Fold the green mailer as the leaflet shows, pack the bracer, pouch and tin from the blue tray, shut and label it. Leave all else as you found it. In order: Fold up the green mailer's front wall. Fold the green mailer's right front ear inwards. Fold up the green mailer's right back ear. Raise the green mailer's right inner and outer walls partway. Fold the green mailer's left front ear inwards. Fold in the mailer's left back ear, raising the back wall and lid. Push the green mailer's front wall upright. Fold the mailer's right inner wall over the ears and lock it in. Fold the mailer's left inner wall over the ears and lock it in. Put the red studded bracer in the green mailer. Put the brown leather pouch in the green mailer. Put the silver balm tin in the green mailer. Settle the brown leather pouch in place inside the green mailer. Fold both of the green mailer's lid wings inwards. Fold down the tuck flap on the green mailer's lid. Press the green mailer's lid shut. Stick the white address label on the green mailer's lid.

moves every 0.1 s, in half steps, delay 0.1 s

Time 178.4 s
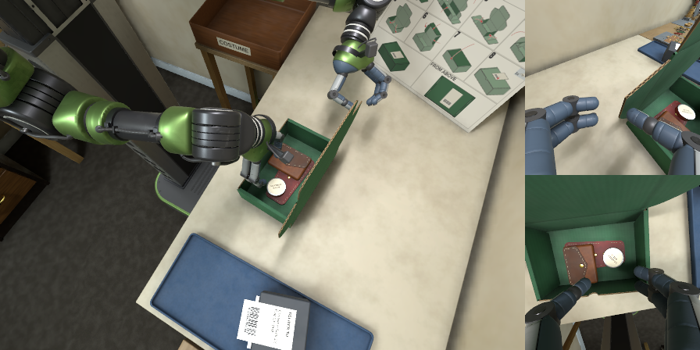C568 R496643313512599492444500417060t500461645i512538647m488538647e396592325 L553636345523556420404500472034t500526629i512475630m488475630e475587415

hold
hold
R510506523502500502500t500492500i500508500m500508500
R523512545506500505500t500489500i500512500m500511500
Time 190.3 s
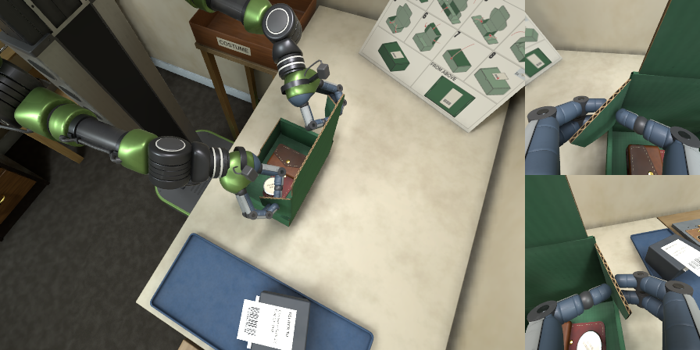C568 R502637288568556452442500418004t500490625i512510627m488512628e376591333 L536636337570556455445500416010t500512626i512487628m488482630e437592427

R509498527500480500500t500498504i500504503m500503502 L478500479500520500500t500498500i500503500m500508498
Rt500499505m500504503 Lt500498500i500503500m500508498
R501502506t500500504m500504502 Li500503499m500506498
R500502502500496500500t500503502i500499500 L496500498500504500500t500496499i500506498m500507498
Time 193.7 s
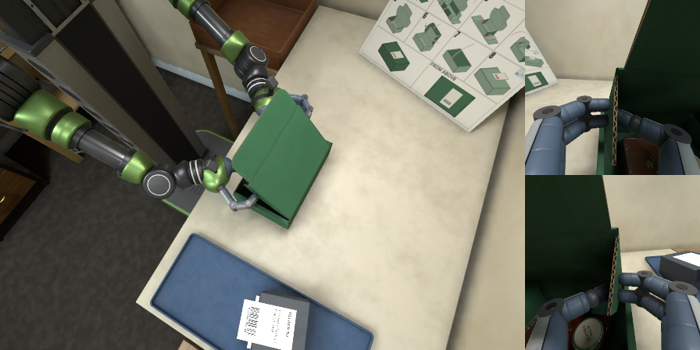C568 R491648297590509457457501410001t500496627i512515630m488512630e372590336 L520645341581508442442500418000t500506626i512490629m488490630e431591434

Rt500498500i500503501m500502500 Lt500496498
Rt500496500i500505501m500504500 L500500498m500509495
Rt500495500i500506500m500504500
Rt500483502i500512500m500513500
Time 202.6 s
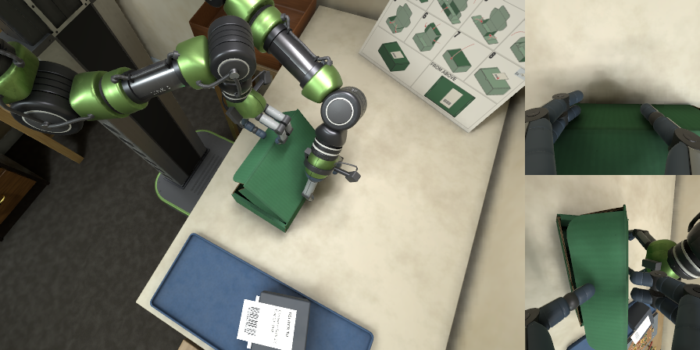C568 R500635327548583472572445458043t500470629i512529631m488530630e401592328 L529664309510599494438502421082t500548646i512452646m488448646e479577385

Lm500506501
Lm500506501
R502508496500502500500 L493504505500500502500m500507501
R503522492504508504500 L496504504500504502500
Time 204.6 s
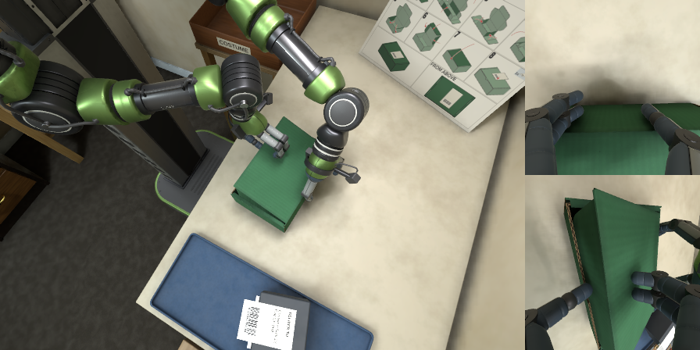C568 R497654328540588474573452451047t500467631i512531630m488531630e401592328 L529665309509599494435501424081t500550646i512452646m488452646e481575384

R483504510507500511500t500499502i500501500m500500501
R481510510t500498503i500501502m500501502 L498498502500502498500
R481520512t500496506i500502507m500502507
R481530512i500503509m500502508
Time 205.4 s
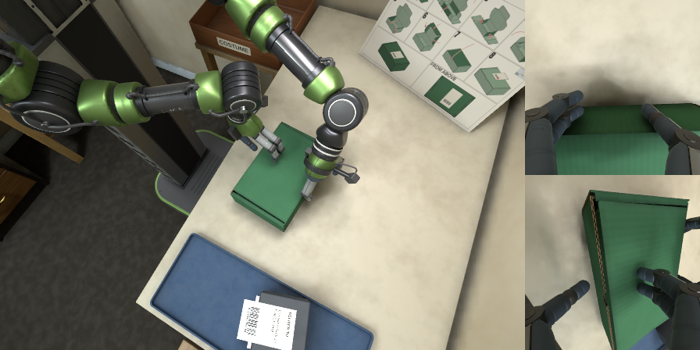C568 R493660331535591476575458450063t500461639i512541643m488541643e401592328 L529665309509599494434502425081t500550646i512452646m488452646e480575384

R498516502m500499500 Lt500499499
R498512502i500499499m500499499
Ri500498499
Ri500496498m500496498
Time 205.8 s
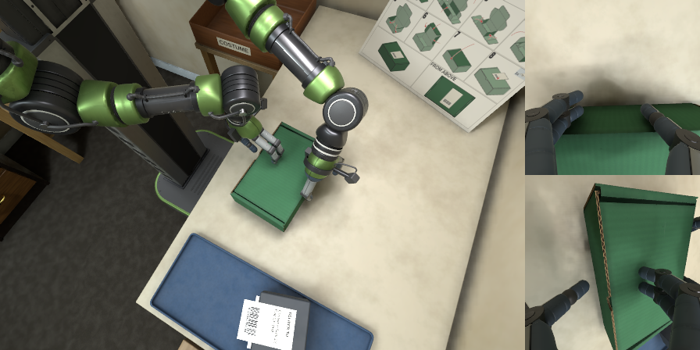C568 R492662331536590476575456450066t500460639i512543643m488543643e400592328 L529665309509599494435502424079t500548645i512452646m488452646e481575384

Rm500495498 Lt500501500
Ri500495498
Ri500494499m500494499
Ri500494499m500493499 Lt500501501
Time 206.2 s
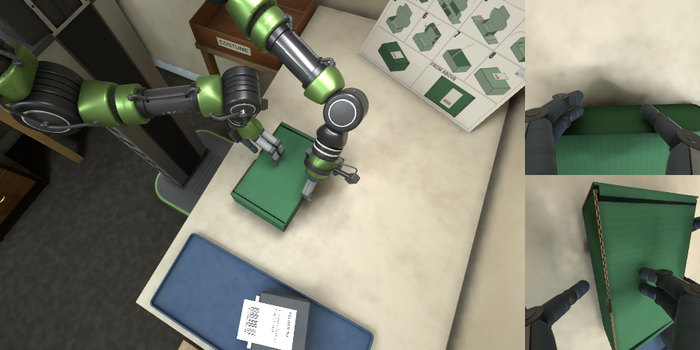C568 R493662331536590476575456450065t500460639i512542640m488543640e401592328 L529665309509599494434502424080t500549645i512452646m488452646e481575384

Ri500493499
Ri500493499m500492499
Ri500493499
Ri500492499m500492499 L498496504
Rm500492499
Rm500491499
Ri500493500
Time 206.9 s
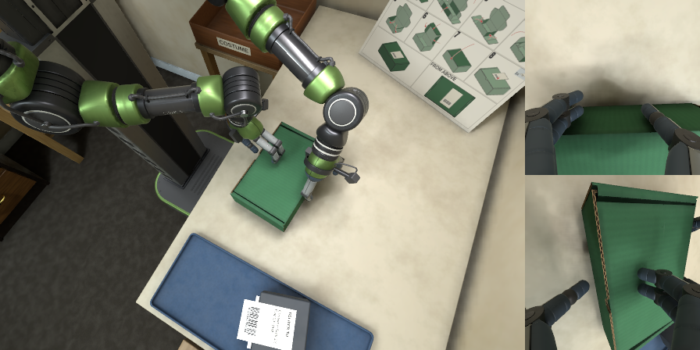C568 R493662331536590476575457450063t500460639i512540639m488541640e401592328 L529664309509599494434501425081t500550646i512452646m488452646e480576384

Ri500493500m500492500
Ri500493500m500492500
R496502502t500504494i500492494m500491494 L500492500t500504499i500496500m500495500
R494478501t500512491i500486491m500486491 L506460497t500505499i500495500
R492448495504498502500i500488492m500488492 L511426495t500505499
R483420458513488493500t500510495i500491496m500491496 L514410504502502500500t500502500i500498500
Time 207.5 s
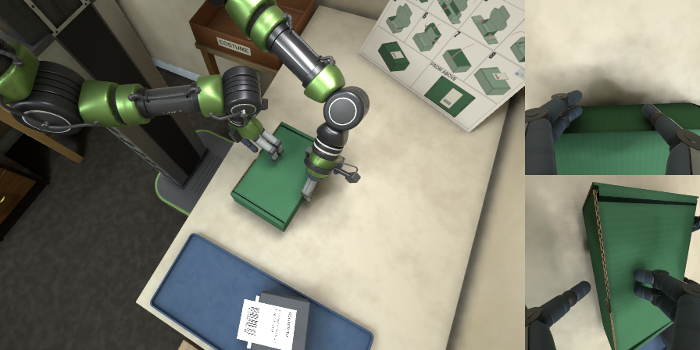C568 R493662331536590476575457450050t500465634i512532635m488532635e401592328 L529663309509599494434501425086t500552645i512449646m488449646e480576385

R465410414524476485500t500508498i500494499m500494499 L514416520506502501500
R449410378531468475500i500495499m500495499 L519438542508502501500
R445412363530464467500t500501500i500499500m500499500 L525460561510502501500
R447418355525462456500t500503498i500497499m500497499 L532478576512504503500
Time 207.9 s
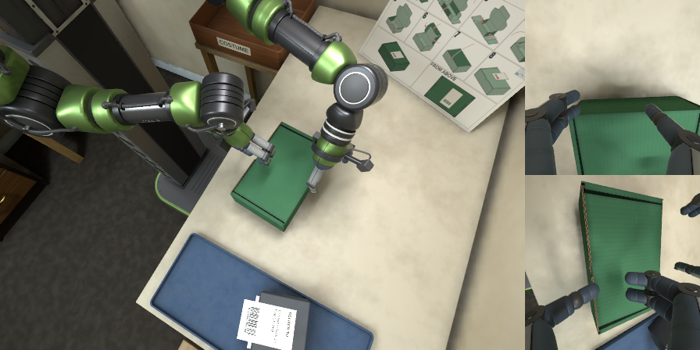C568 R489648320544590491578458453029t500476630i512523631m488523631e392593327 L532649312509600496434503425090t500554645i512447646m488447646e479578388

R450426350518464448500t500502500i500498500m500498500 L535486580512504503500
R457438342510466445500t500504498i500497499m500497499 L535490584512502503500
R464450337504468446500t500507497i500495498m500495498 L535492582512502503500
R468466334501468452500t500501500i500499500m500499500 L531492580512502503500
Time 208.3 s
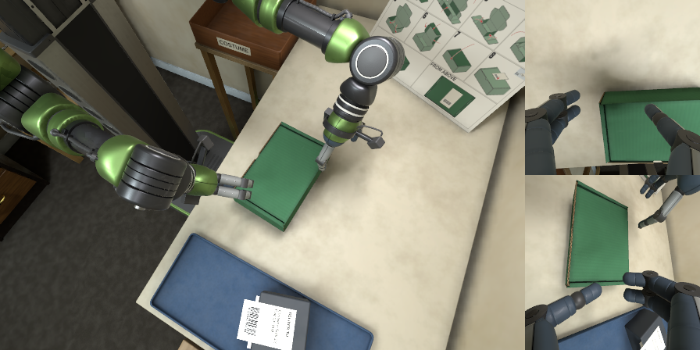C568 R481635295566574515573442463025t500479629i512520630m488520630e386593329 L538646325507600502432507427090t500554645i512447646m488447646e480579392

R472484332499470458500t500498502i500501501m500501501 L532492576510502503500
R476504334492474459500 L530494574510500501500
R479522343487476456500 L529494570510500503500
R480538355479480455500 L525494565510500503500
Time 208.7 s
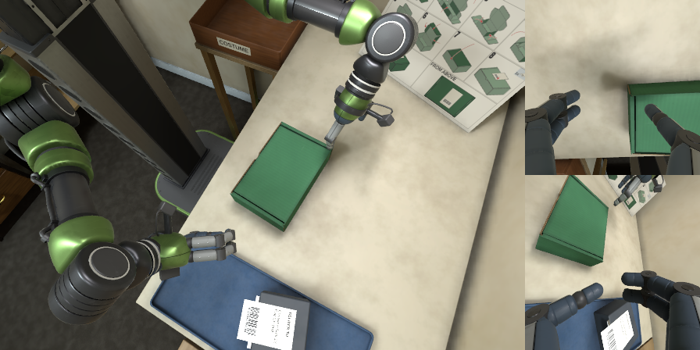C568 R477631267579554529560424475023t500479629i512520630m488519630e395592319 L544645338506600508431510428090t500554645i512447646m488447646e482580396

R483546365475482457500 L524492557510500503500
R485550378472484463500 L516496540
R489546394471488469500
R492532429478492479500 L501500508
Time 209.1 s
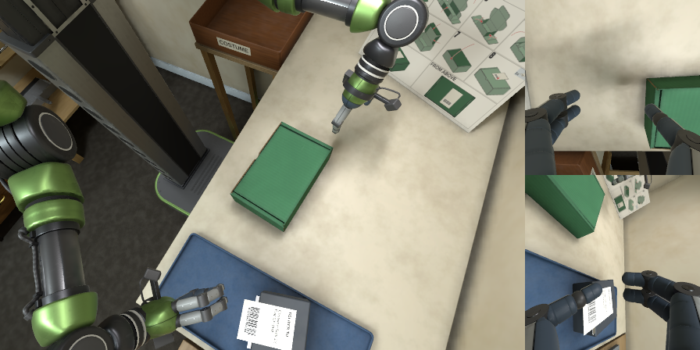C568 R474637243587535534540409492024t500479630i512520631m488520630e400589302 L548644348504599513431512428090t500554645i512447646m488447646e484579398

R496516465
hold
hold
R500498504
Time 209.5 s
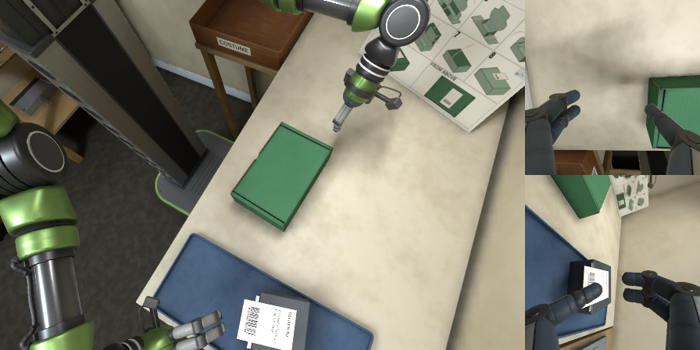C568 R473642234589530534532405501024t500479630i512520631m488520630e401586295 L548644349504599514431513429090t500554645i512447646m488447646e484579399

hold
hold
hold
L500498502
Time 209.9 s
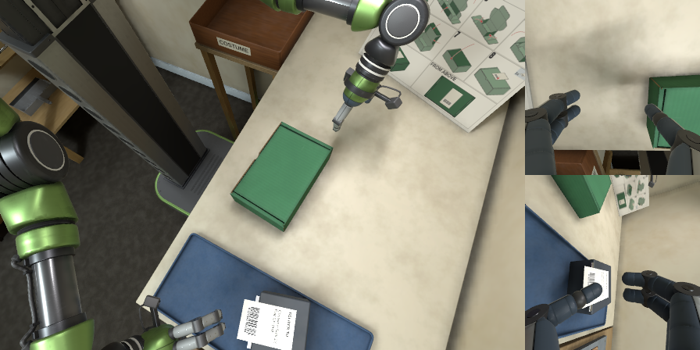C568 R474642234589531533532405502024t500479630i512520631m488520630e401586295 L548644349504599514431513428090t500554645i512447646m488447646e484579399

R500498502 L500498502
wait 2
R502518502
R502540500
R504558500
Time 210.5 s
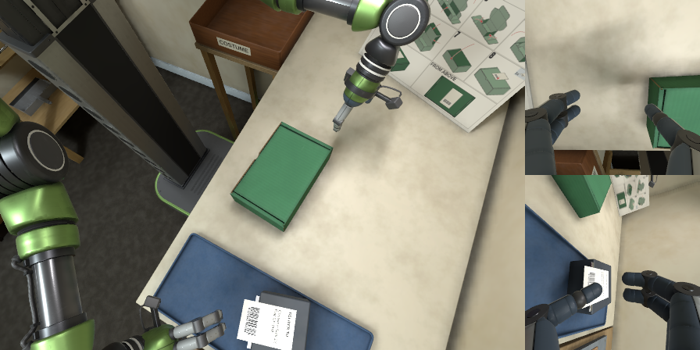C568 R474642234589531533532405502024t500479630i512520631m488520630e401586295 L549644349504599514431513428090t500554645i512447646m488447646e485579398

R504564500
R506562501
R512558499
R522542498
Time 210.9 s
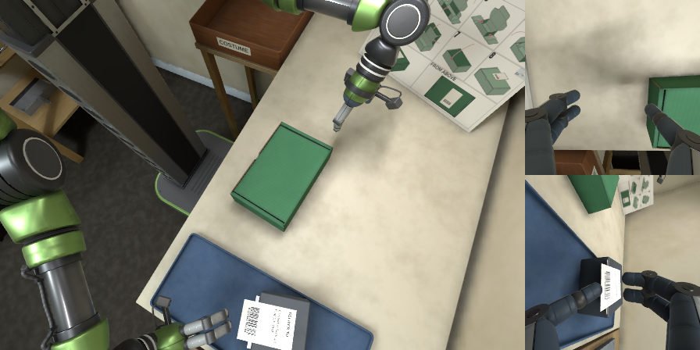C568 R475653234589530534532405501024t500479630i512520631m488520630e403584290 L549644349504599514431513428090t500554645i512447646m488447646e485579398

R532526498
R537510496
R539502494
R531498495
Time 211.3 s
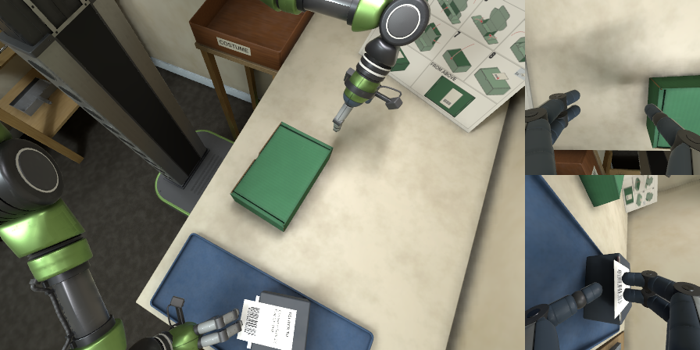C568 R479659233589530534532405502024t500479630i512520631m488520630e407580283 L549644349504599514431513428090t500554645i512447646m488447646e484579398

R522498498t500504500i500496500m500496500
R512498501t500505500i500495500m500495500
Rt500505500i500495500m500495500
Rt500505500i500495500m500495500
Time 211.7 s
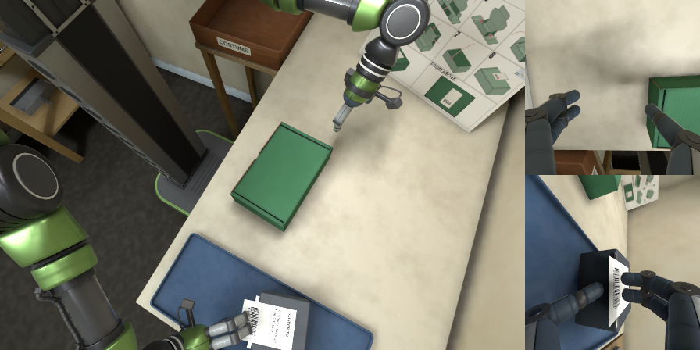C568 R484659232589531534532405502019t500481630i512518631m488517631e411577279 L549644349504599514431513428090t500554645i512447646m488447646e484579399

Rt500505500i500495500m500495500
Rt500505500i500495500m500495500
Rt500505500i500495500m500495500
Rt500505500i500495500m500495500
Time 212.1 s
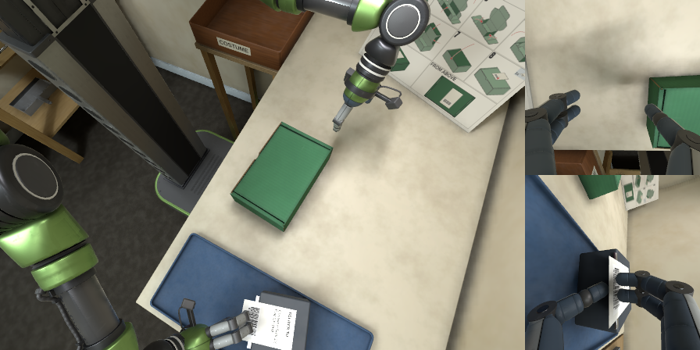C568 R485659232589531534532405502007t500487630i512512631m488512631e411577279 L549644349504599514431513428090t500554645i512447646m488447646e484579399

Rt500505500i500495500m500499500
Rt500505500i500495500m500501500
Rt500502498i500499499m500497498
Rt500504496i500497497m500495497
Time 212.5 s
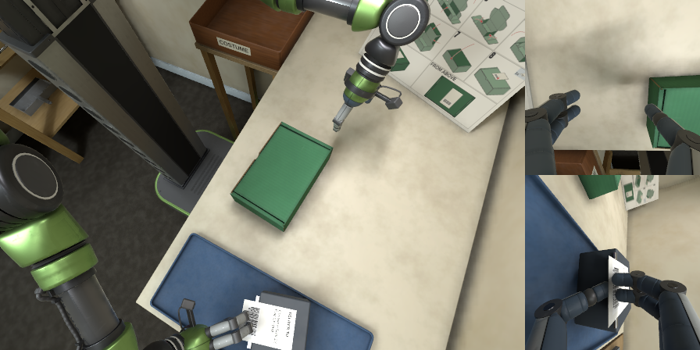C568 R484659232589531533532405502000t500492630i512508631m488510631e411577279 L549644349504599514431513428090t500554645i512447646m488447646e484579398

R500496504t500506495i500495496m500494497
R498486504t500505496
R494474503
R489456505t500505497i500494497m500495498
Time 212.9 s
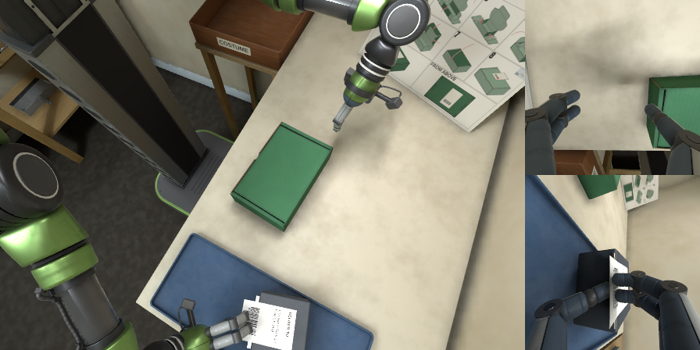C568 R485658232589531533532405502000t500493629i512508630m488509630e410578280 L549644349504599514431513428090t500554645i512447646m488447646e484579398

R483438506500502500500
R475410511502506504500
R465390522503510508500 L498496502
R458392554503514510500 L495484491500506500500
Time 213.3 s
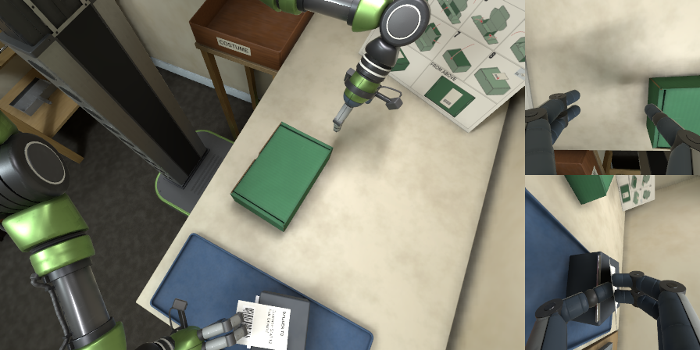C568 R482649232589532532533406501000t500494628i512506630m488507630e406583289 L549644349504599514431513428090t500554645i512447646m488447646e484579399

R454412591503516512500 L490472477500510502500
R454442624501518510500 L483470458500514502500
R456466642501518508500 L476478443500516504500
R463484653502518504500 L471488432500516504500
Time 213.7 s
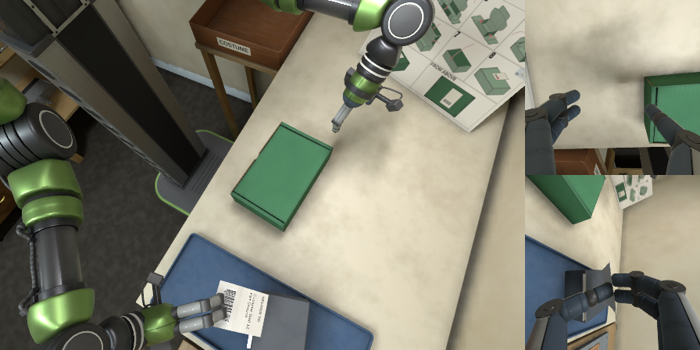C568 R475634244589538524540408497000t500494628i512506630m488507630e397591309 L547641345504599514428512432090t500554645i512447646m488447646e485578397

R473496656504518502500 L470494428500516504500
R491502656504518500500 L470498428500516504500
R509504654504518498500 L470498428500516504500
R534506645504518496500 L472500428500516504500
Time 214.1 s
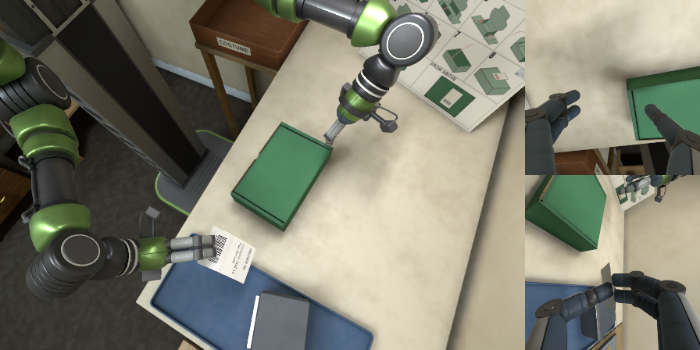C568 R470633270590541514542410491000t500494628i512506630m488507630e385592336 L542639333503599514421511439090t500554645i512447646m488447646e487575389

R554510635505516494500 L471500430500516504500
R569512620507516493500 L471500432500516504500
R579514609507516493500 L471498434500516502500
R584512600509514493500 L473498437500514502500
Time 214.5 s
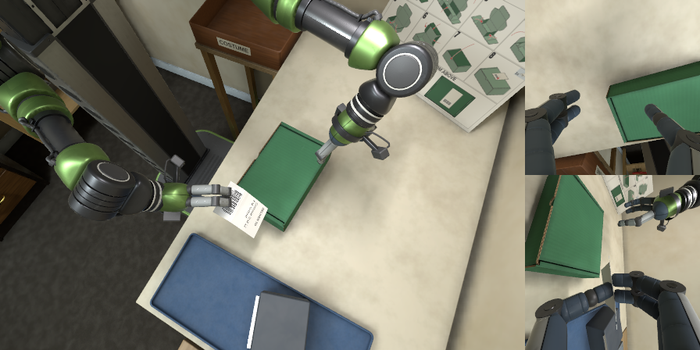C568 R479634293592539505539409485000t500494628i512506630m488507630e370589345 L538640321501599514416509447090t500554645i512447646m488447646e489569381

R584512594509512493500 L476500441500512502500
R581512585509512491500 L478500445500512502500
R574510579509510491500 L479500451500512502500
R550508556 L485498468
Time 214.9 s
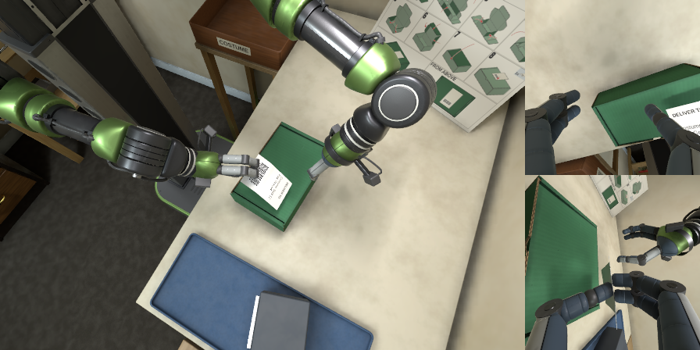C568 R493636309594535499534409477000t500494628i512506630m488507630e366589336 L534640310501599514412508454090t500554645i512447646m488447646e491561372

R527504531504502496500 L492496485498504502500
hold
hold
R500498504500500500500 L498498504
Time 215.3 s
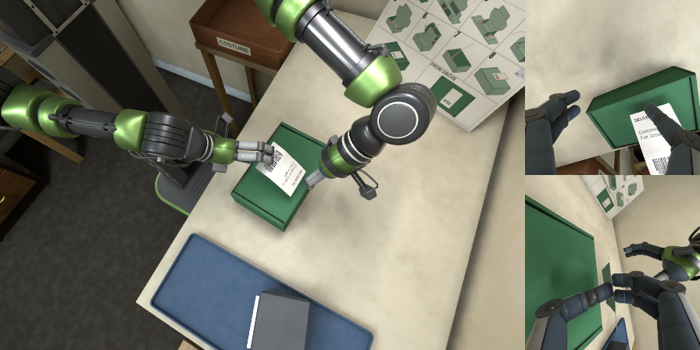C568 R499637315595533497531409473000t500494628i512506630m488507630e368590332 L532640305501599514410507457090t500554645i512447646m488447646e493555367

R500498502
hold
hold
hold
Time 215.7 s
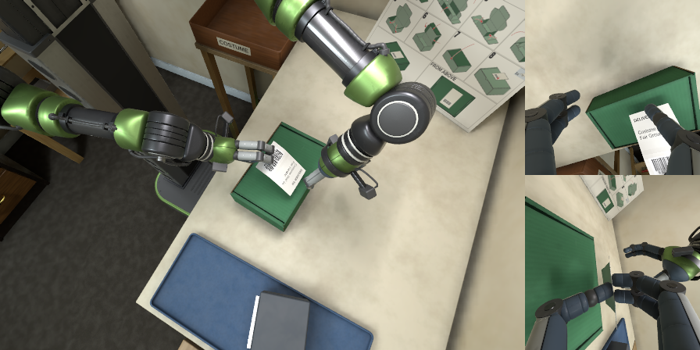C568 R499637316594533497531409473000t500494628i512506630m488507630e368590332 L532640306501599513410506457090t500554645i512447646m488447646e493555367

hold
L495496506
hold
hold
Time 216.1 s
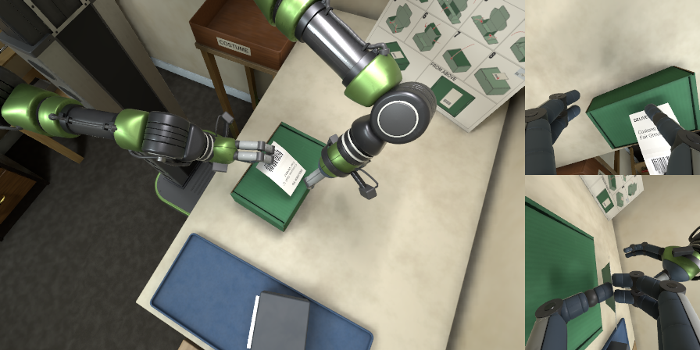C568 R499637316594533497531409473000t500494628i512506630m488507630e368590332 L532640306501599513410506457090t500554645i512447646m488447646e493555367

hold
hold
R502510500 L485510512
R504522498 L470520521
R502528498 L459530530
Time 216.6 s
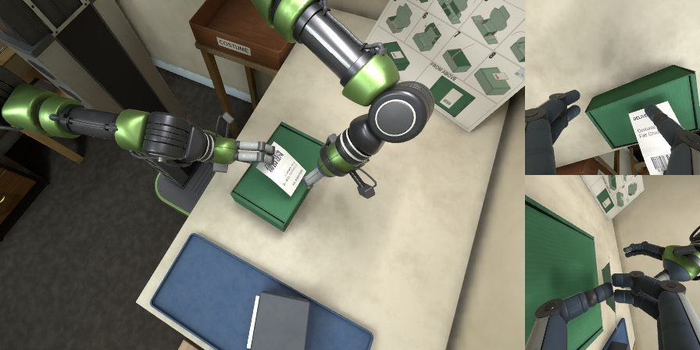C568 R500638315594533497531409473000t500494628i512506630m488507630e369590332 L531641307501599513410506457090t500554645i512447646m488447646e492557368

R500528500t500503499i500495497m500496498 L459530530
R498526502502500504500 L463530526
R498524502503500506500 L470528521
R500520502505500509500 L478528516
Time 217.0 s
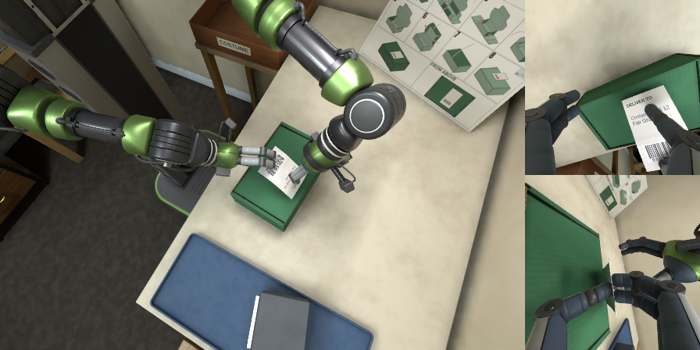C568 R500643315594534498532409473000t500493628i512506629m488507630e370591331 L524646311501599513410506457090t500554645i512447646m488447646e485567374

R500518502507500509500 L485528512
R500514502505500509500 L489528509
R500512502505500507500 L493526505
R498510502503500506500 L496522504
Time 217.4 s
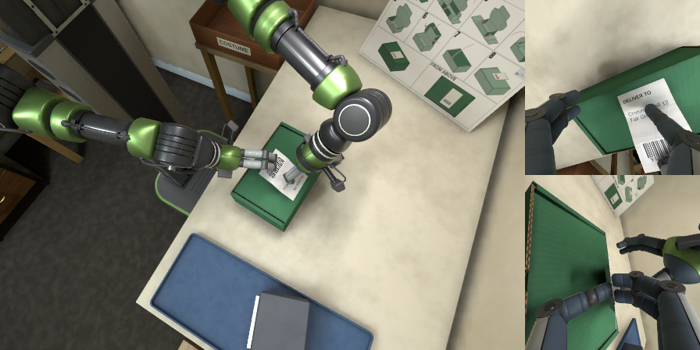C568 R500646315592538499536412469000t500493628i512506629m488507630e372591331 L522651313501599513410506457090t500554645i512447646m488447646e483569376

R498508502504500504500 L496520504
L496522504
Ri500496498m500497499 L496520504
Rt500501499i500498499m500499499 L498514502
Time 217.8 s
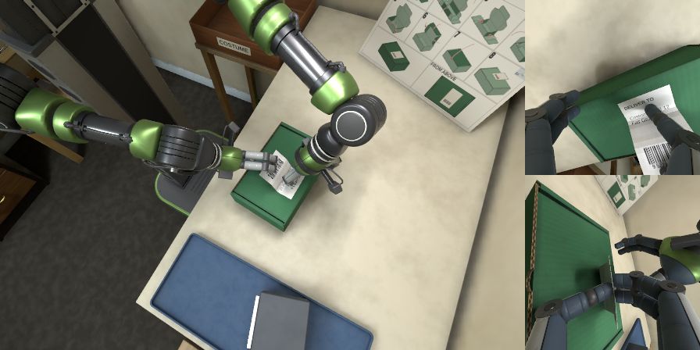C568 R500648315591541500538413468000t500493629i512506630m488507630e374591331 L521655313500599513410506457090t500554645i512447646m488447646e484568375

Rt500499500i500501500m500501500
Rt500498500i500502500m500503500 Lt500500501
Rt500497499i500503499m500504500
Rt500496500i500504499m500505500
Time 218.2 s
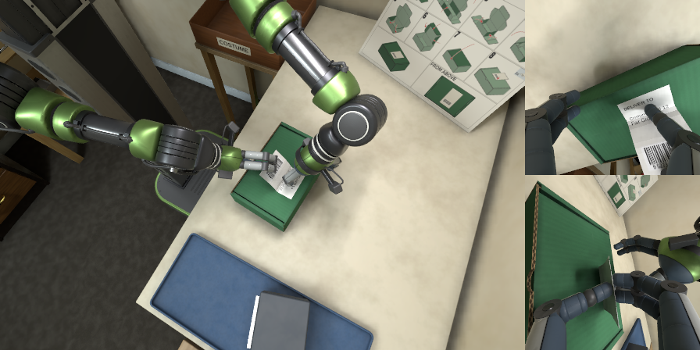C568 R500648315591540500538413468000t500492629i512508630m488508630e374591331 L521655313499599512410504458090t500554645i512447646m488447646e485566374

Rt500488500i500510500m500510500 L498510504
Rt500487501m500509501
Rt500487501i500507501
Rt500491501
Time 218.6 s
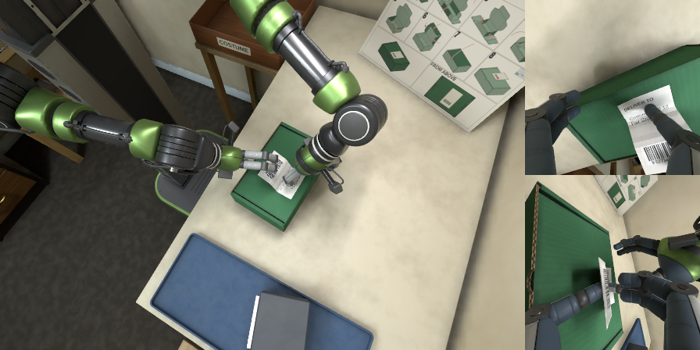C568 R500648315591540500538413468019t500481628i512517630m488517630e374591331 L521655313499599512410504458090t500554645i512447646m488447646e486566374

R500500502
R493500505t500497501 Lt500501501
R487500511t500500501
R480500514t500501501
